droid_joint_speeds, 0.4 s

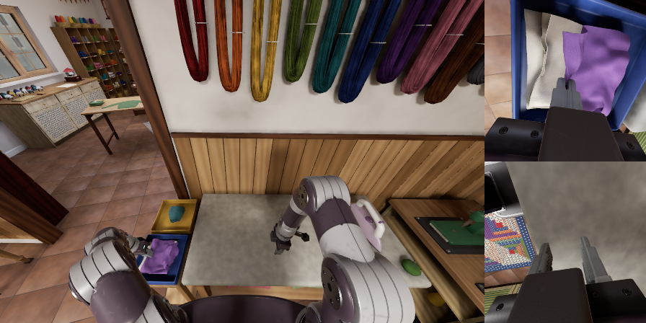R joints -2 16 53 98 22 11 -110, 375 -151 1015, 3 7 -100, 100 0 3, 44. L joints 49 69 45 30 20 45 -64, 397 498 862, 10 -25 -96, 0 -97 25, 3. Torso joints 895. Base. Camera 41 14 1784, 78 0 -63, 0 -100 1

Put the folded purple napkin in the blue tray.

[0.00, 0.00, 0.00, 0.00, 0.00, 0.00, 0.00, 0.53, 0.02, 0.17, -0.11, -0.09, -0.03, 0.01, 0.02, 0.95, 0.000, 0.000, 0.000, 0.000]
